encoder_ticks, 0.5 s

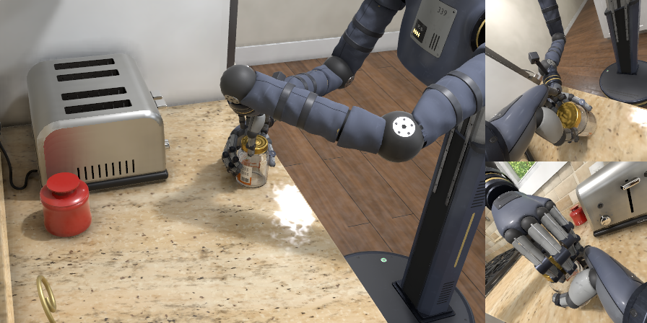R joints 15 12 -31 97 -136 33 -130, 548 53 54, 6 93 -37, 100 -7 0, 62, tips 15 7 124, 21 82 125, 4 84 125, -13 86 122, -28 84 109. L joints 67 16 -59 64 96 -97 -83, 545 46 105, 0 0 -100, 61 79 0, 52, tips 15 -14 124, 21 -81 125, 4 -82 126, -12 -74 121, -27 -84 110. Torso joints 787. Camera 1002 1109 882, -30 -75 -58, -94 33 6
2216,2190,1693,3147,506,2422,571,62,15,7,124,21,82,125,4,84,125,-13,86,122,-28,84,109,2810,2228,1378,2773,3143,939,1105,52,15,-14,124,21,-81,125,4,-82,126,-12,-74,121,-27,-84,110,787

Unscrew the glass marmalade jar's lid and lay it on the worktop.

2215,2190,1693,3149,505,2422,572,42,19,56,111,20,54,119,4,66,121,-12,78,121,-27,79,110,2810,2228,1378,2773,3143,939,1105,37,18,-59,108,20,-53,119,5,-64,121,-12,-69,120,-27,-85,110,787
